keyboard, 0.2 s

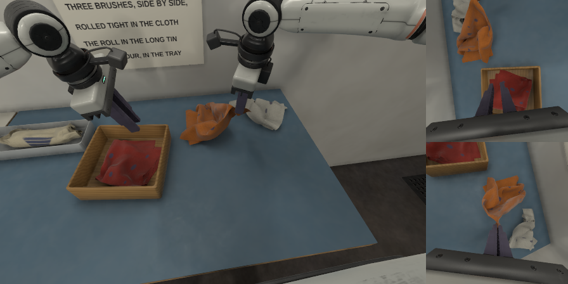R 78 353 424, -3 98 22, 33 -19 92, 3. L -210 353 362, 17 96 23, 13 21 -97, 18. Base. Head -10 50. Camera 520, 0 76 64, 100 0 0

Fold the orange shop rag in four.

R> d10 r28 s13 i3 e2 j1 L> d7 r8 s14 q1 l2 z3
